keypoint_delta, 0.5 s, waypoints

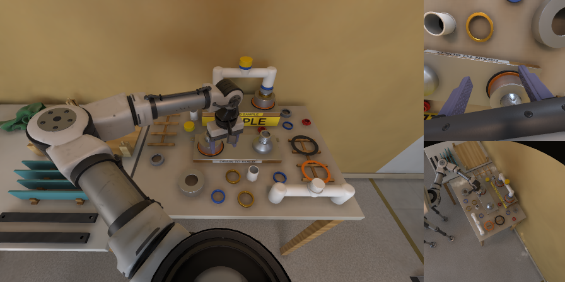R 42 507 419, -1 100 1, -93 0 -36, 74. Base. Camera 1420, 0 75 66, 100 0 0

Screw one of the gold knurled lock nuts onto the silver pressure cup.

R538559440484500525517501471 B500500500
